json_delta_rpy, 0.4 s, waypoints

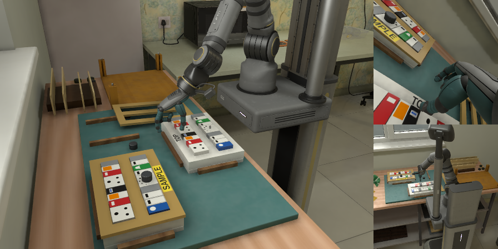R 452 183 894, 1 0 -100, 99 -17 0, 34, tips 12 7 104, 13 71 105, 6 36 62. Base. Camera 681 949 1321, -30 -83 -46, -94 34 0

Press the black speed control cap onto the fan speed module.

{"arm": {"position": {"x": 84.1, "y": -46.7, "z": -10.0}, "rotation": {"roll": -0.1, "pitch": 0.1, "yaw": -17.1}, "thumb": {"thumb_x": 0.0, "thumb_y": -0.1, "thumb_z": 0.0}, "index": {"index_x": 0.1, "index_y": 0.1, "index_z": 0.0}, "middle": {"middle_x": 0.0, "middle_y": 0.0, "middle_z": 0.2}}, "base": {"forward": 0.0, "left": -0.7, "turn_left": 0.0}}
